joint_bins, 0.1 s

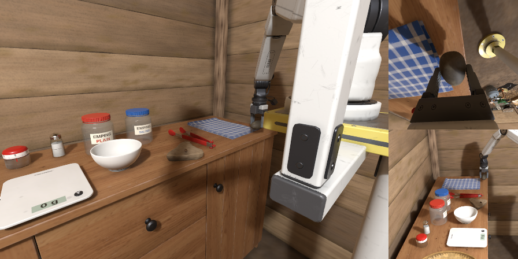R joints 47 62 77 0 41 49, 476 -396 56, 0 0 -100, -99 10 0, 48. Camera 9 393 287, 73 -62 -29, -65 -76 -1

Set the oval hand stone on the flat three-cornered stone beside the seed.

121 120 142 128 122 132 142
